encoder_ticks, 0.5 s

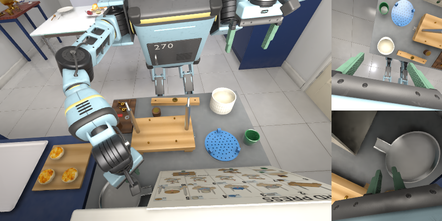R joints 122 20 -112 54 -76 74 -14, 662 -209 789, -1 0 -100, 71 -71 -1, 26. L joints 155 52 -90 122 -58 100 -107, 375 214 1073, 0 0 -100, 0 -100 0, 110. Torso joints 350. Base. Camera 829 -61 1340, -63 -2 -77, 7 99 -8
3439,2276,775,2660,1188,2890,1891,26,3811,2635,1020,3436,1390,3190,835,110,350,0,0,2048

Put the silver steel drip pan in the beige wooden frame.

3395,2263,772,2632,1175,2857,1874,26,3811,2635,1020,3436,1390,3190,835,110,350,0,0,2048
